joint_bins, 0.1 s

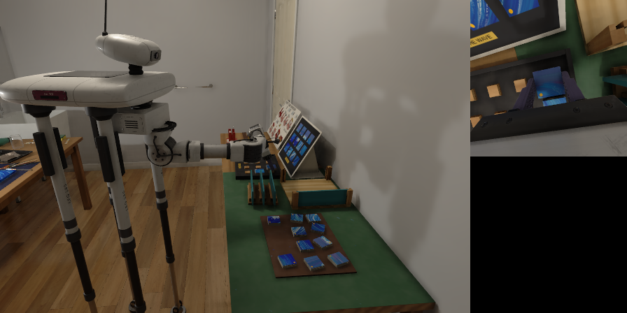R joints -10 88 -94 90 -116 85 89, 637 481 59, 38 10 -92, 24 -97 -1, 49. Torso joints 677. Base. Camera 781 -1004 725, -21 90 -38, 97 22 -2

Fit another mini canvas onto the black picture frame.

128 127 127 127 127 127 128 91 128 128 128 128
